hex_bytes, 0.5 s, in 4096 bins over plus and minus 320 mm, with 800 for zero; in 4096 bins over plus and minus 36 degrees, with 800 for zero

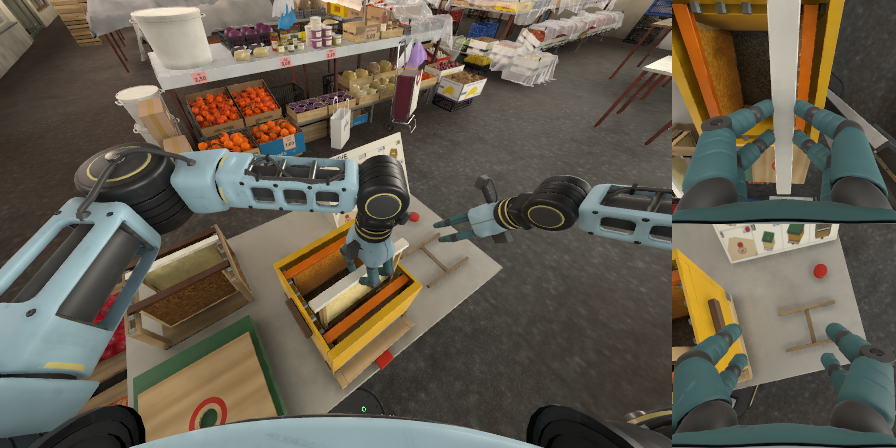R 309 442 360, -18 86 48, 94 0 34, 84, tips 19 -50 131, 19 50 131, -19 50 131, -19 -50 131. L 59 420 227, 0 100 0, 59 0 -81, 15, tips 19 15 129, 19 -16 130, -19 -15 130, -19 15 130. Base. Head 0 50. Camera 1519, 0 77 64, 100 0 0

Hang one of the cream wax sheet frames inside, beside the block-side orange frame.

8008008008008008003E28008008008008008008008008008008008007FC7FF9DD7F980680DFF5800800800800800800800800800800800800800800800800800
